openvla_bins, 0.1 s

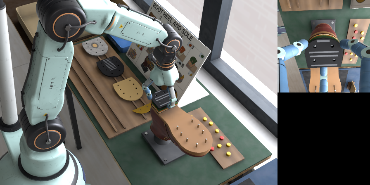R 84 14 1266, 0 69 72, 100 3 -2, 72, tips 0 -44 147, 38 22 146, -39 22 146. Base. Camera 1947, 1 -70 -72

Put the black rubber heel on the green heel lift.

128 129 129 128 128 128 104 128 128 128 128 128 128 128 128 128 128 128 128
